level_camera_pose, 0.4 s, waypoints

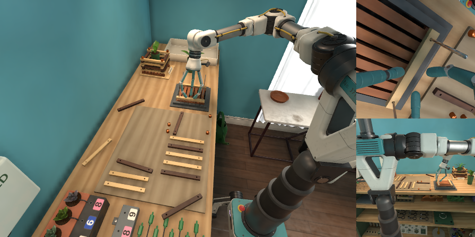R 88 655 827, -4 95 -30, -17 -30 -94, 39, tips 0 -26 199, 22 13 199, -22 13 199. Base. Camera 721, 2 71 70, 100 -3 0
R522664457496595470483470406039t500500500i500500500m500500500 B500500500

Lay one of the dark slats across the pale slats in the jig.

R502652423497598479479479405040i500500501
